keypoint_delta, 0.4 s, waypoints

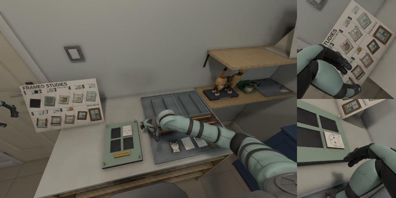R 0 575 341, 0 100 1, -78 -1 63, 65, tips 13 1 105, 20 79 106, 5 77 105. L -525 354 257, 0 100 0, -5 0 -100, 30, tips 12 -18 104, 17 -61 105, 4 -61 105. Base. Head -12 42. Camera 666, 0 69 72, 100 0 0

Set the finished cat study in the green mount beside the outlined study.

R590500471512499537488501459t500502500i500498500m500499500 L500500499499501497500501506t500500500i500500500m500500500 B500500500
